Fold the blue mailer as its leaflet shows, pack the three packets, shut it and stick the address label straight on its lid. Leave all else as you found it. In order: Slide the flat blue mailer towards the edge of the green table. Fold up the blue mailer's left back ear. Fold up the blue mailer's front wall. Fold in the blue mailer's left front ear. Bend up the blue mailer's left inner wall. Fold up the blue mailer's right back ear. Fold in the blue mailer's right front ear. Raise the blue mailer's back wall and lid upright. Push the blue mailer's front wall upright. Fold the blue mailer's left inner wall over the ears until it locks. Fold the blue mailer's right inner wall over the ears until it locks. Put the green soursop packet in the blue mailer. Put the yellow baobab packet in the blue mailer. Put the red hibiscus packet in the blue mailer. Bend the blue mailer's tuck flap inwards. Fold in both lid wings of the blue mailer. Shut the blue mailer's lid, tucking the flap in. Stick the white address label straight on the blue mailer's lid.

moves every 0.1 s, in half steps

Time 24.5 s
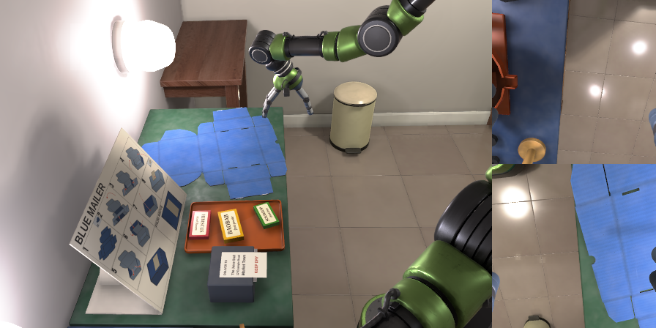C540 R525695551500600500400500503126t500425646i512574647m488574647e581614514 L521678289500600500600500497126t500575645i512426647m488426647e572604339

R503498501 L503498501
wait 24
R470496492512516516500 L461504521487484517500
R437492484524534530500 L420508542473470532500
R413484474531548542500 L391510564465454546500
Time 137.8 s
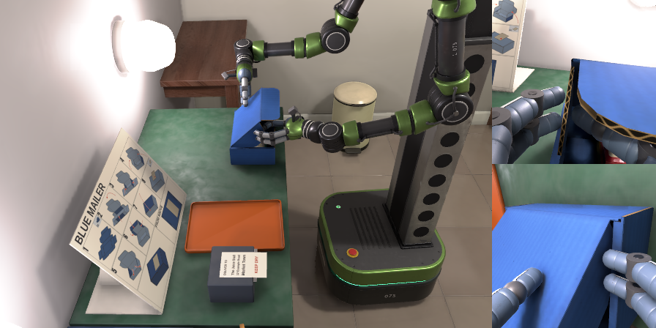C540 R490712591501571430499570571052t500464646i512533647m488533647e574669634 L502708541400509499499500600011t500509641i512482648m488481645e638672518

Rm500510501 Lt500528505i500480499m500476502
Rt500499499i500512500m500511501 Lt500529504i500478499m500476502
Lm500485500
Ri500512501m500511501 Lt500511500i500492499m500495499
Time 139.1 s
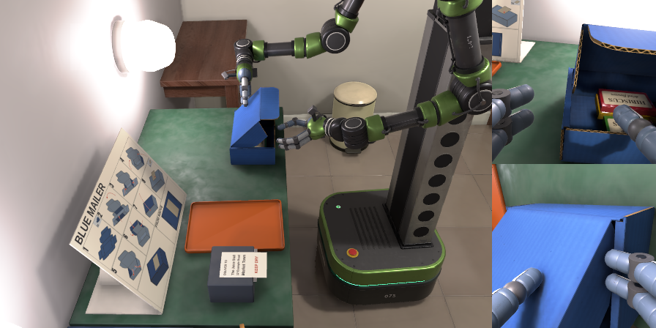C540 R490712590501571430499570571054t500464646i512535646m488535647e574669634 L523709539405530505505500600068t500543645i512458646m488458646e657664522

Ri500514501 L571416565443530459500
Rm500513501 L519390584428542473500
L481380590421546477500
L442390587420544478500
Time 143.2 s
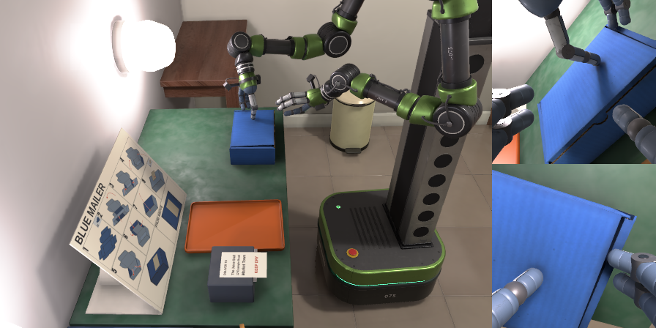C540 R494717587500600501466499594055t500465645i512536647m488539647e571668623 L525703568407537504533576556068t500543646i512458646m488458646e636670501

R506506499539496514500t500506499i500494499m500491499 L516486500500500500500
R503504501t500497500i500501500m500498500
R502504503509500504500t500495501m500501501
Rt500494502
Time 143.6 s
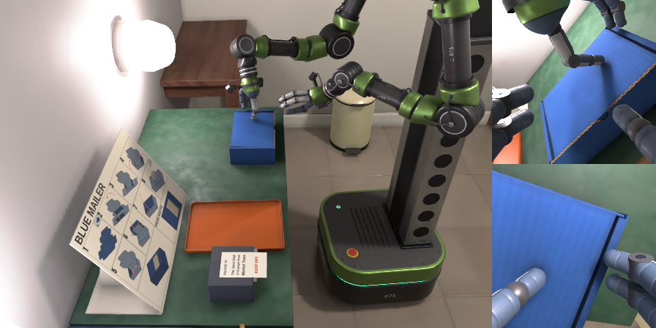C540 R494717587495599513465486592052t500466645i512535646m488535647e572668620 L526702568407537504533576556068t500543646i512458646m488458646e637669500

Rt500494501
Rt500494501
Rt500494501
hold
Rt500493502 L503502501
hold
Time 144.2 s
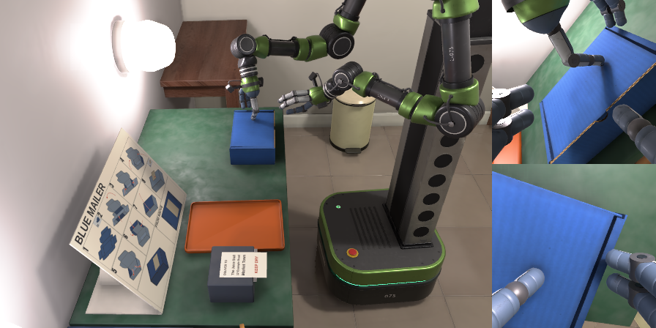C540 R494716587494599513465486592053t500465645i512535646m488536647e573668621 L526702568407537504533576556068t500543646i512458646m488458646e637669500

Rt500492502
R503508501t500492501 L500500500
hold
Rt500492501
Rt500491501
R502500499t500485500i500506500m500506500 L493502481498502501500t500493500i500507500m500507500
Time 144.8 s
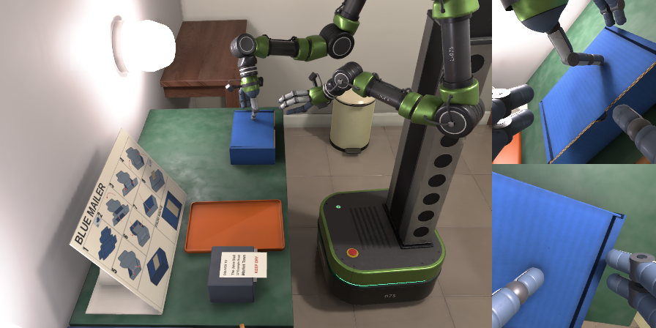C540 R494716588495599513465486593054t500465646i512536646m488536647e573668621 L526702568407537504533576556068t500542646i512458646m488458646e637669500

R502476499t500474499i500514500m500514500 L476506435493508500500t500499500i500501500m500501500
R503454498502502499500t500463496i500522500m500522500 L457508386487514501500t500491499i500507500m500507500
R500442488496508500500t500467495i500521500m500525499 L446510353485518502500t500495500
R500446479488516500500t500481499i500522501m500524500 L444510341483518503500t500495500
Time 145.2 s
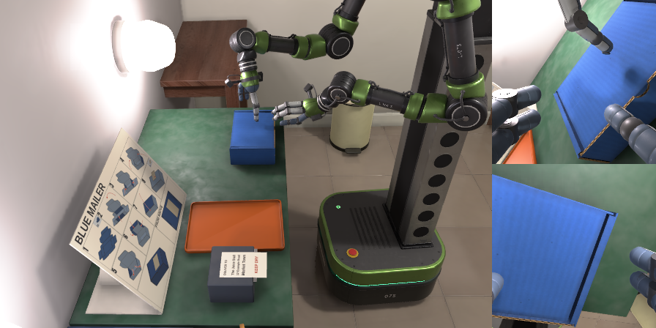C540 R494710586495599512467487593117t500426643i512558647m488561647e572668620 L519704550408538509537579549053t500535645i512465646m488465646e645668507

R497454472483522498500t500494502i500514501 L444512333481518504500t500496500i500505500m500505500
R495458468477526497500t500501503i500510500m500509500 L445512328479518503500i500503500m500503500
R493458465477526497500t500503502i500506499 L449514321479518503500t500487497i500510498m500510498
R495458464476526498500 L454514318479516503500t500499500i500501500m500501500
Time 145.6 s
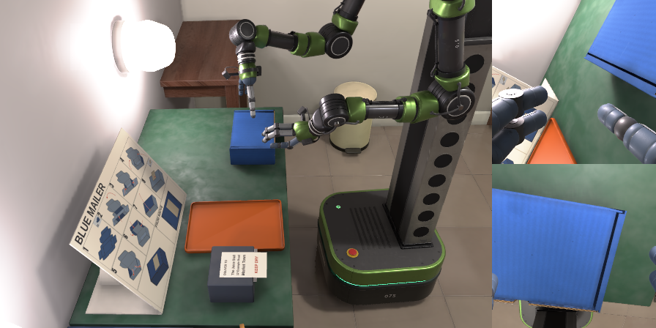C540 R493703581497600501481498598126t500424645i512573647m488574647e571667620 L509706522408537515540584536038t500527644i512471646m488471646e640671524

R495458464478526499500 L462514316479512503500i500500501m500500501
R498458464477528500500 L469514317479510503500i500498501m500498501
R498458464476528498500 L481514317479508503500
R496458465476526498500 L488514317480506502500
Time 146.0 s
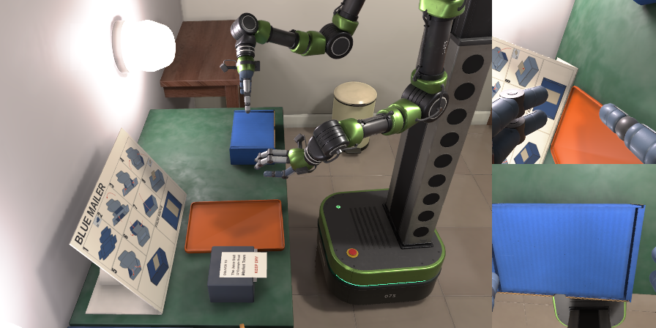C540 R492696574497599488496512599126t500425646i512574647m488574647e572668621 L504709492408536517540589523044t500531645i512469647m488470647e623674526

R496470474483520498500 L498514318479502500500
R498482485 L502514318479500500500
R501494495 L512516319478498502500
L518516318478498502500
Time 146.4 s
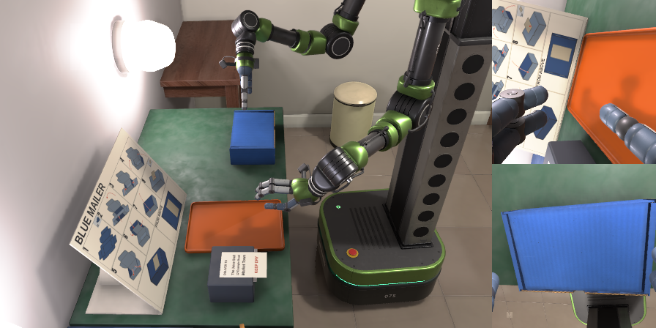C540 R491693571497598483503517598126t500425646i512574647m488574647e572668621 L505711462408537514538591513045t500531645i512470647m488470647e610675517

L528514319478496502500
L533514319479494500500
L535512319479492500500
L537512323479492500500
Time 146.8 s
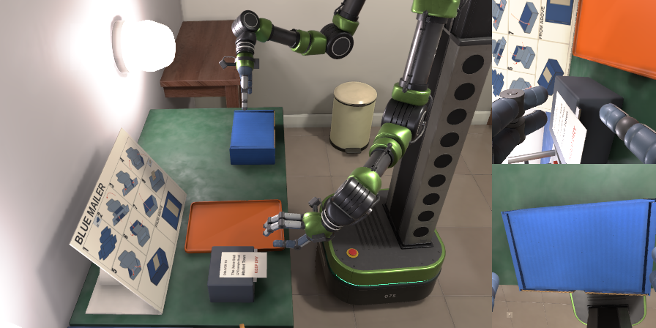C540 R491693571497598483503517598126t500425646i512574647m488574647e572668621 L510714432407537508537593503045t500531645i512470647m488470647e601672502

L530508366484492500500
L521504425
hold
hold
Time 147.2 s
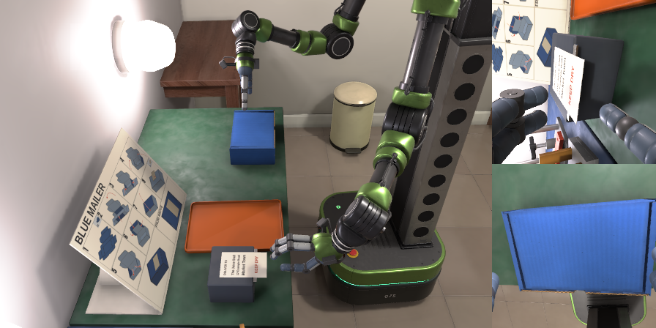C540 R491693571497598483503517598126t500425646i512574647m488574647e572668621 L513715418407537503537593499045t500531645i512470647m488470647e599669492

hold
hold
hold
hold
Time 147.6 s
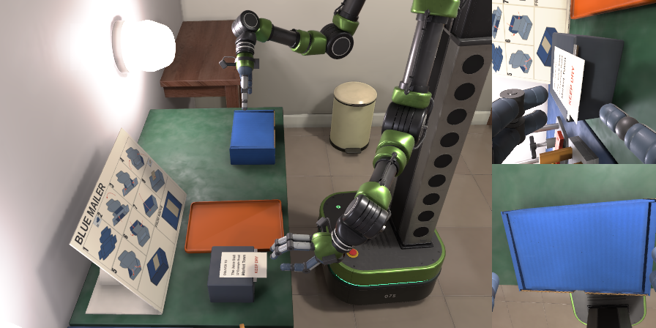C540 R491693571497598483503517598126t500425646i512574647m488574647e572668621 L513715418407537503537593499045t500531645i512470647m488470647e599669493

L499498503
hold
hold
hold
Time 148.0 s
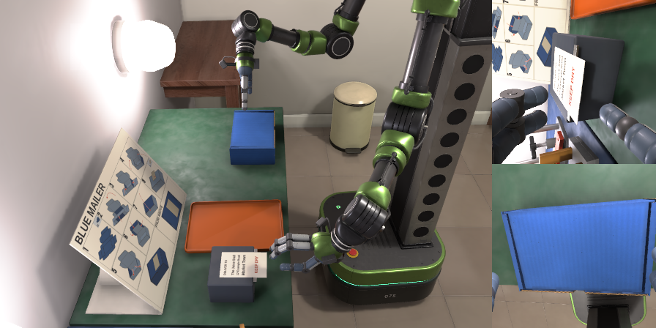C540 R491693571497598483503517598126t500425646i512574647m488574647e572668621 L513715418407537503537593499045t500531645i512470647m488470647e599669493

L482520506500500528500t500498500i500503500m500502500
L465542507501500553500t500495500i500505500m500505500
L452546505500500560500i500505500
L452528501502498550500t500496500i500505500m500505500
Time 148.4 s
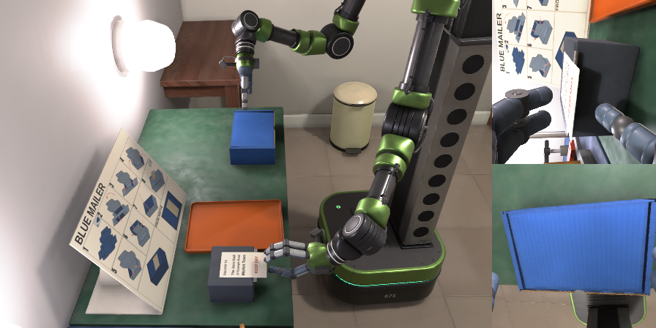C540 R491693571497598483503517598126t500425646i512574647m488574647e572668621 L506720419401513504513599500036t500527645i512474647m488474647e598669491

L465512500501498530500t500496500i500505500m500505500
Lt500496500i500505500m500505500
L495498503500498504500t500496500i500505500m500505500
Lt500496500i500505500m500505500
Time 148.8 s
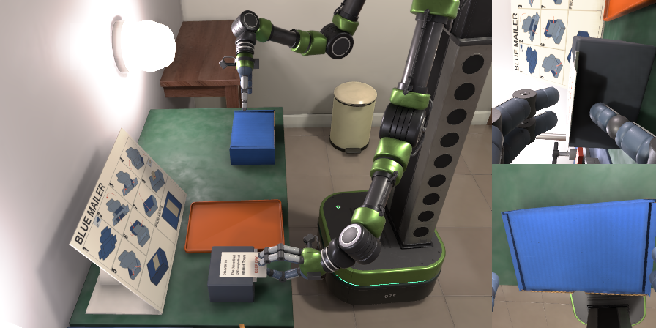C540 R491693571497598483503517598126t500425646i512574647m488574647e572668621 L503721419400504503504600500026t500522645i512480647m488479647e596667487

Lt500496500i500505500m500505500
Lt500496500i500505500m500505500
Lt500496500i500505500m500505500
Lt500496500i500505500m500505500
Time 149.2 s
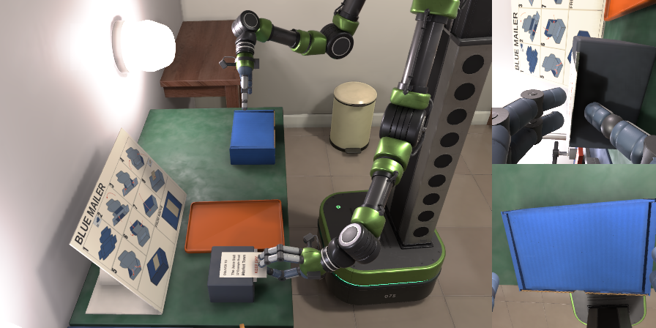C540 R491693571497598483503517598126t500425646i512574647m488574647e572668621 L503721419400504503504600501015t500517645i512486647m488485647e596667488

Lt500496500i500505500m500505500
Lt500496500i500505500m500505500
Lt500496500i500505500m500505500
L503496501t500496500i500505500m500505500
